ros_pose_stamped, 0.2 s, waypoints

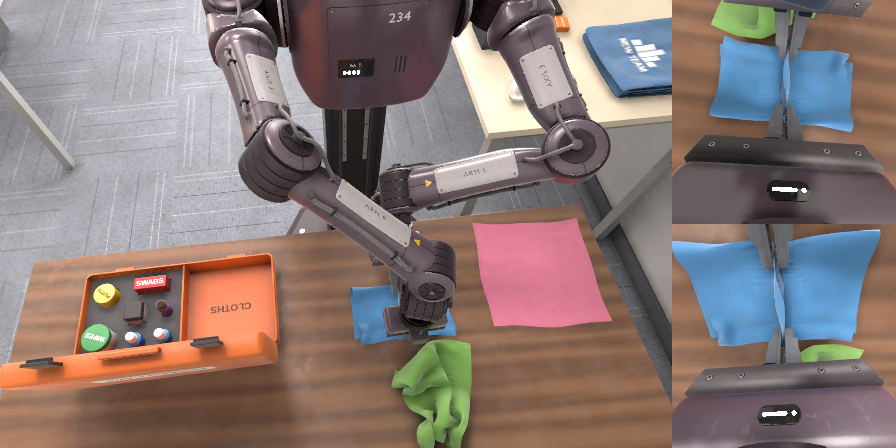R 505 30 15, -5 0 -100, -2 100 0, 4. L 408 27 18, 57 1 -82, 1 -100 0, 4. Base. Camera 770 -135 939, -50 5 -86, 12 99 -2
right_pose: {position: {x: 0.5050, y: 0.0300, z: 0.0155}, orientation: {x: 0.009, y: -1.000, z: -0.001, w: 0.023}}
right_gripper: {position: 0.0036}
left_pose: {position: {x: 0.4077, y: 0.0273, z: 0.0177}, orientation: {x: -0.954, y: -0.006, z: -0.300, w: 0.001}}
left_gripper: {position: 0.0036}
base: {forward: 0.0000, left: 0.0000, turn_left: 0.000}

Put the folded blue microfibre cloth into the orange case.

right_pose: {position: {x: 0.5054, y: 0.0301, z: 0.0243}, orientation: {x: 0.009, y: -1.000, z: -0.001, w: 0.024}}
right_gripper: {position: 0.0017}
left_pose: {position: {x: 0.4085, y: 0.0282, z: 0.0276}, orientation: {x: -0.954, y: -0.006, z: -0.299, w: 0.001}}
left_gripper: {position: 0.0062}
